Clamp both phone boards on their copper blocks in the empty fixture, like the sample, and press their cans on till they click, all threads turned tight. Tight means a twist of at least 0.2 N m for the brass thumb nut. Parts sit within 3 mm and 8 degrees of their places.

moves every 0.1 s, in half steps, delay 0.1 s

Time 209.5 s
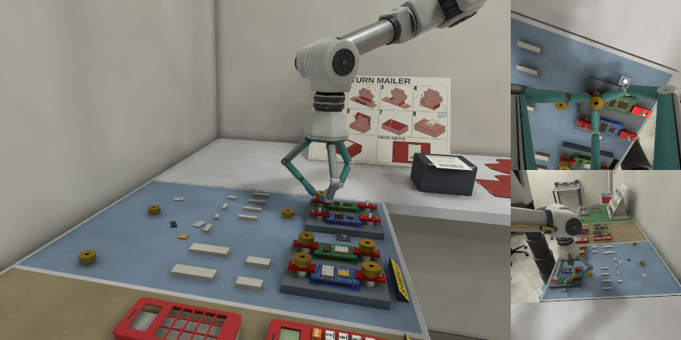C517 R533573417500600500586500450019t500484666i514508667m486507667e605465456

R502498500500638498500
R502498500500638498500e500492502
R504498499500638500500
R504498499500638500500
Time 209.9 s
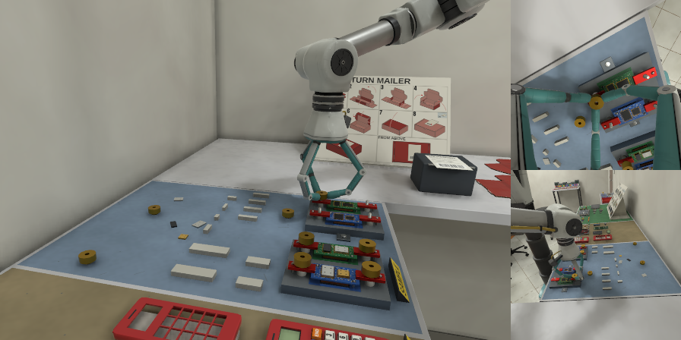C517 R533573417500600500515500401019t500484666i515509667m486508667e605465456

R503498497500636500500t500505498i492496496m507496496
R503498497500632500500
R503498497500622500500
R503498497500594500500
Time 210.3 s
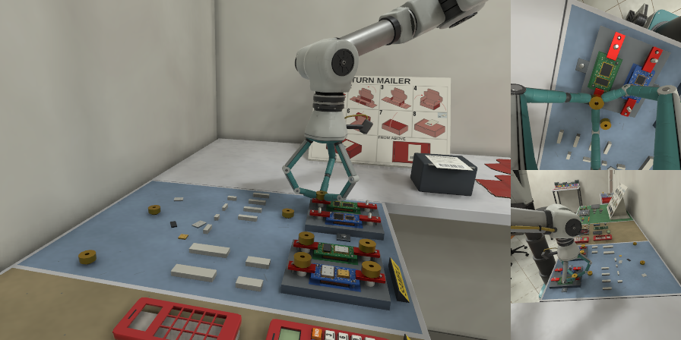C517 R533573418500600500443500418019t500485666i514509667m486508667e605465456

R502498498500558500500
hold
hold
hold
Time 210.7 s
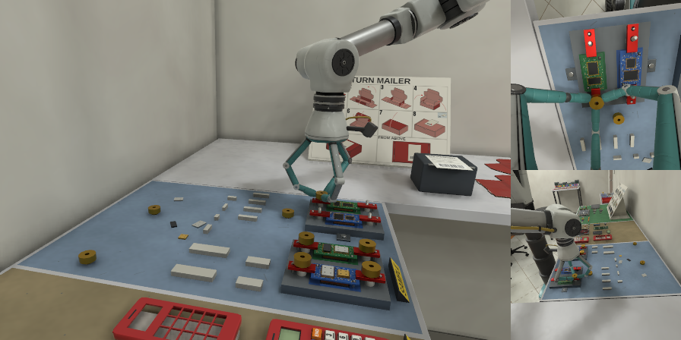C517 R533573418500600500425500434019t500485666i514509667m486507667e606466456

hold
R502498498500494500500t500503499i494497497m505497498
R502498498500482500500t500501499i498499499m502499499
R502498498500444500500t500499500i501500500m500501500
R502498498500404500500t500499500i501500500m499501500
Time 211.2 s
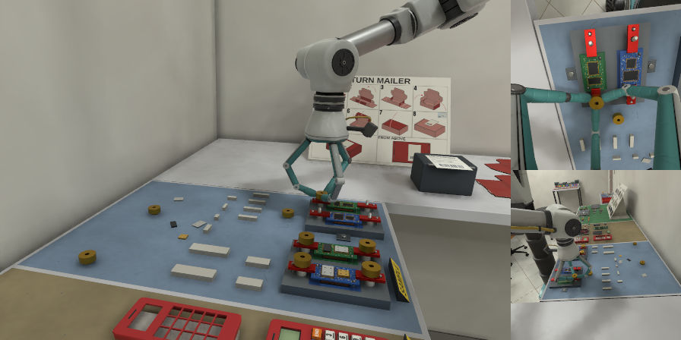C517 R533573418500600500427500432020t500484667i514509667m486507667e605466456

R501498496500372500500t500498500i502500500m498501500
R501498496500360500500t500497500i502501500m498502500
R501496496500356502500t500497500i503501500m498502500
R500496498500356502500i502501500m498502500
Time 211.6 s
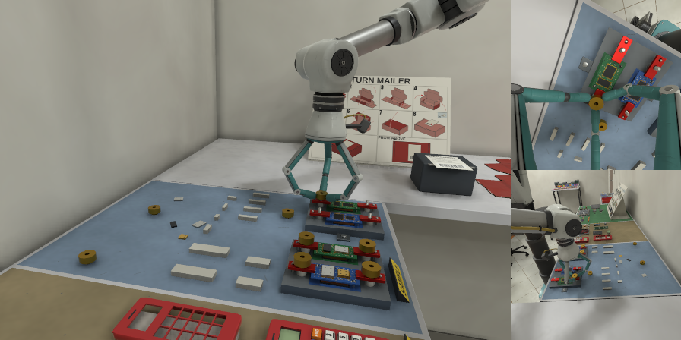C517 R533573417501600500490500401026t500481667i517510667m483509667e605466456

R502496498500354502500t500498501
R501498496500354502500
R501498496500354502500
R501498496500356502500
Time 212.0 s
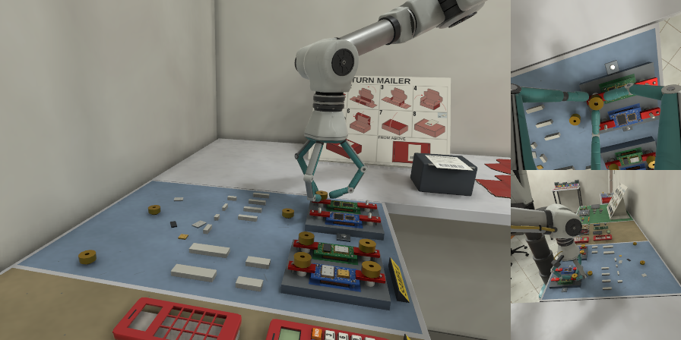C517 R533573417500600500566500425030t500479667i519511668m482510667e605465456

R502498498500356502500
R502498498500354500500
R502498498500354500500
R501496496500354500500
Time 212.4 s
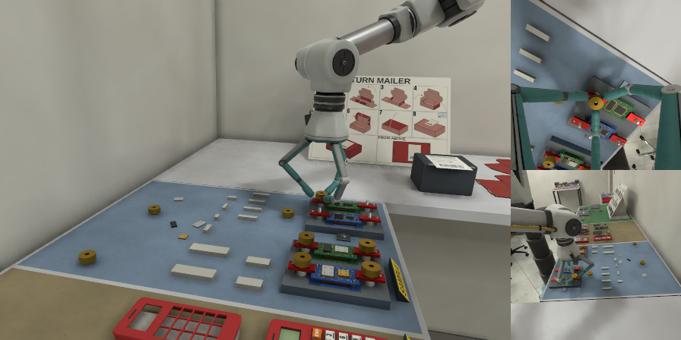C517 R533573417500600500600500499030t500479668i519511668m482510668e604465456

R501496496500356502500
R503496495500356502500
R503498497500356502500
R503498497500354500500
